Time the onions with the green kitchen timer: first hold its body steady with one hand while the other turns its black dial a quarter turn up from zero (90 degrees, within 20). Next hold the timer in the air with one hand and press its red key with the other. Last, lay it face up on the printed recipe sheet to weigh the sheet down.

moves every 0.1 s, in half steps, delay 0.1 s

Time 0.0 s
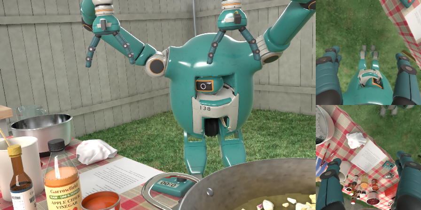C512 R459517514500600500600500494126t500425646i512574647m488574647e436477583 L560521503500600500400500505126t500575645i512426647m488426647e630477523

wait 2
R493502498499500498500
R482504496496500498500
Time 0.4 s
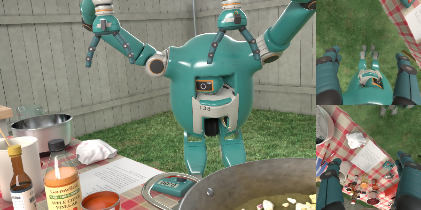C512 R459517514500600500600500494126t500425646i512574647m488574647e436477583 L560521503500600500400500505126t500575645i512426647m488426647e630477523

R470508493494498495500
R460514490491496494500
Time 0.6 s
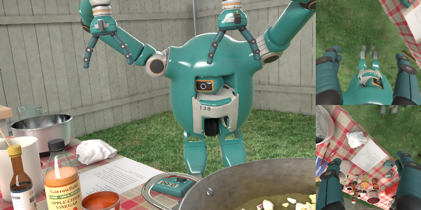C512 R456518513502600498600498495126t500425646i512574647m488574647e434480583 L560521503500600500400500505126t500575645i512426647m488426647e630477523

R452520486490496493500e470538510
R447528483488496491500e467546510
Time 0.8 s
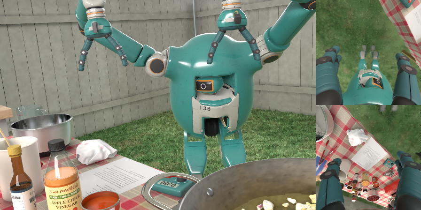C512 R452519512504600495600496496126t500425646i512574647m488574647e432482584 L560521503500600500400500505126t500575645i512426647m488426647e630477523

R444536479487494490500e462560506
R443548475486492491500e461572502
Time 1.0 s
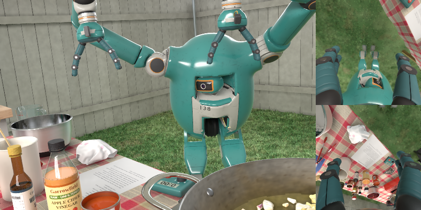C512 R444524509509599489600491499126t500425646i512574647m488574647e426490585 L560521503500600500400500505126t500575645i512426647m488426647e630477523

R447560470486490491500
R455570464487488490500e468590487
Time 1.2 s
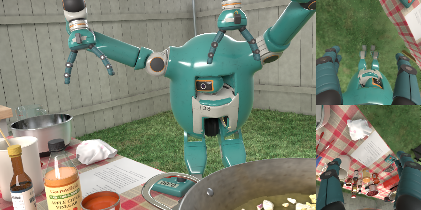C512 R440528507512598485599488502126t500425646i512574647m488574647e424495585 L560521503500600500400500505126t500575645i512426647m488426647e630477523

R466578455487484490500e475594477
R483586448487480492500e483598468
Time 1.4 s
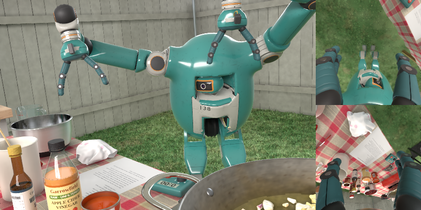C512 R435536503517597481598484508126t500425646i512574647m488574647e420504584 L560521503500600500400500505126t500575645i512426647m488426647e630477523

R501594442488478494500e492602456
R519596433488476494500e503596448
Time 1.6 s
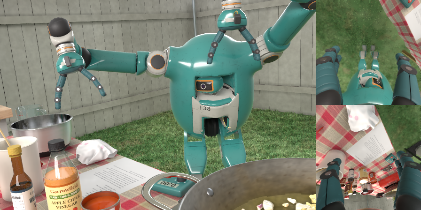C512 R434546497522595478597482517126t500425646i512574647m488574647e418515580 L560521503500600500400500505126t500575645i512426647m488426647e630477523

R538592428488472497500e515592441
R557590427487468500500e525588436
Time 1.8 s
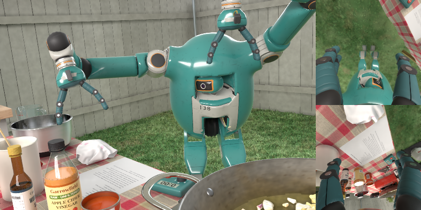C512 R437557490526594477594480527126t500425646i512574647m488574647e419525574 L560521503500600500400500505126t500575645i512426647m488426647e630477523

R576576425486466501500e534574432
R590574430488466501500e542570430
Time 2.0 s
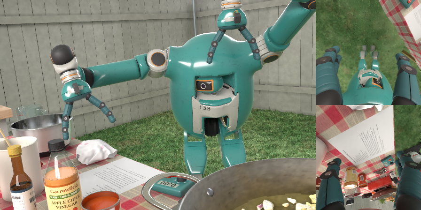C512 R444566481529593476590482540126t500425646i512574647m488574647e421535567 L560521503500600500400500505126t500575645i512426647m488426647e630477523

R600560430487466502500e550560430
R605548436486466505500e552546433
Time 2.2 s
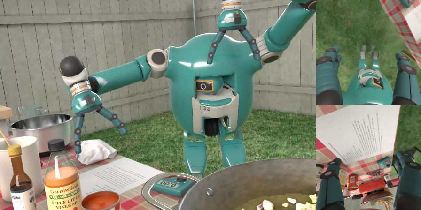C512 R457575472532592476582485555126t500425646i512574647m488574647e429546555 L560521503500600500400500505126t500575645i512426647m488426647e630477523

R605540443486466505500e553538437
R599526452486470505500e552530446
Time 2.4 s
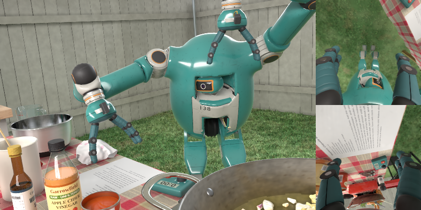C512 R469580465534591476575490566126t500425646i512574647m488574647e435550548 L560521503500600500400500505126t500575645i512426647m488426647e630477523

R591520461489472506500e549522453
R580514470489476506500e543514460
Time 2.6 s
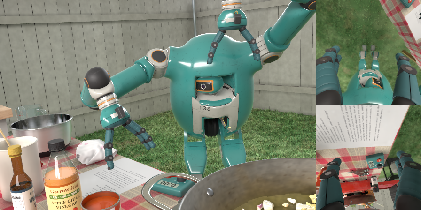C512 R477581462534591476569493572126t500425646i512574647m488574647e438552545 L560521503500600500400500505126t500575645i512426647m488426647e630477523

R565510476491482504500e535512471
R548504484492486503500
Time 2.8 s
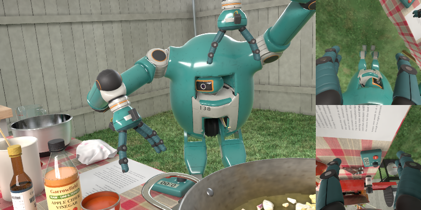C512 R485583459534591476563497578126t500425646i512574647m488574647e443553541 L560521503500600500400500505126t500575645i512426647m488426647e630477523

R528502491497492502500
R513500498
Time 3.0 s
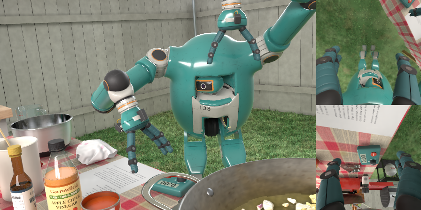C512 R490583457534591475559500581126t500425646i512574647m488574647e446554538 L560521503500600500400500505126t500575645i512426647m488426647e630477523

hold
hold
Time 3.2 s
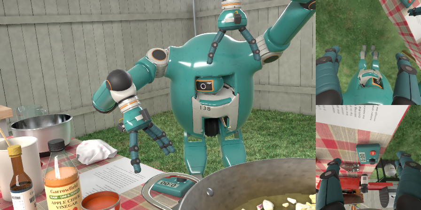C512 R491583457534591476559500581126t500425646i512574647m488574647e447554537 L560521503500600500400500505126t500575645i512426647m488426647e630477523

hold
R510512493t500501500i500499500m500499500 Lt500498500i500502500m500502500
R519526488t500510500i500490500m500490500 Lt500490500i500510500m500510500
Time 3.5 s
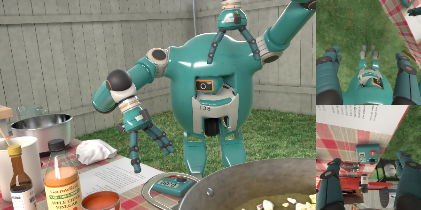C512 R491583457534591475559500581126t500425646i512574647m488574647e447554537 L560521503500600500400500505126t500575645i512426647m488426647e630477523

R525538486t500512500i500488500m500488500 Lt500488500i500512500m500512500
R522544486t500511500i500489500m500489500 Lt500489500i500511500m500511500
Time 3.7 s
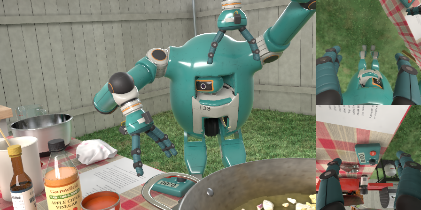C512 R493586456534591476559500581126t500427646i512571647m488571647e448555537 L560521503500600500400500505126t500572646i512429647m488429647e630477523

R513544490t500503501i500501500m500501500 Lt500492500i500511500m500511500
R505536496t500508502i500494501m500494501 Lt500493500i500511500m500511500
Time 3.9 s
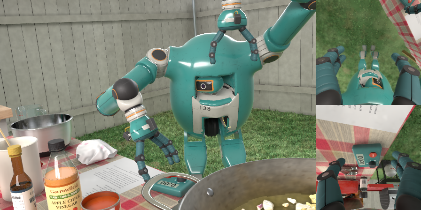C512 R495592454534591476559500581107t500437646i512561647m488561647e451558536 L560521503500600500400500505107t500563646i512439647m488439647e630477523

R502524499t500499499i500497499m500497499 Lt500494500i500511500m500511500
R500516500t500500498i500497499m500497499 Lt500494500i500511500m500511500
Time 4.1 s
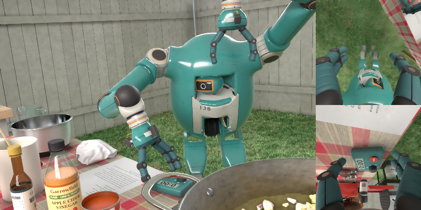C512 R496595454534591476559500581109t500437647i512563647m488563647e451559536 L560521503500600500400500505098t500559646i512444647m488444647e630477523

R498510501t500499498i500502499m500502499 Lt500494500i500511500m500511500
Rt500510501i500494501m500494501 Lt500493500i500511500m500511500
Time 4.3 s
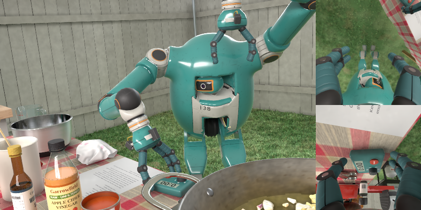C512 R496597454534591476559500581103t500439646i512559647m488559647e451559536 L560521503500600500400500505089t500556646i512450647m488450647e630477523

Rt500502500i500499500m500499500 Lt500492500i500511500m500511500
R500500500t500504501i500495501m500495501 Lt500491500i500512500m500512500
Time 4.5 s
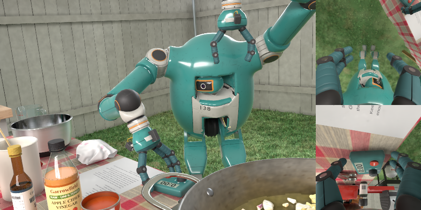C512 R496597454534591476559500581102t500440646i512560647m488560647e451560537 L560521503500600500400500505079t500552646i512457647m488457647e630477523

Rt500496499i500502499m500502499 Lt500491500i500512500m500512500
Lt500491500i500512500m500512500
